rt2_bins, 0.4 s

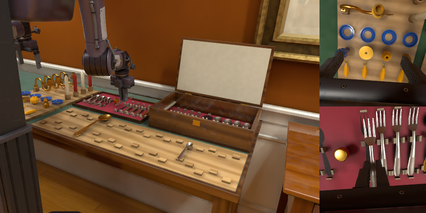R 467 -77 61, 12 0 -99, 0 -100 0, 11. L 296 363 205, 14 5 -99, 3 -100 -5, 110. Base. Camera -552 -770 495, 84 41 -36, 45 -89 5

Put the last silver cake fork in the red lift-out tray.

0 140 135 127 128 128 128 235 128 128 128 128 128 128 0 128 128 128
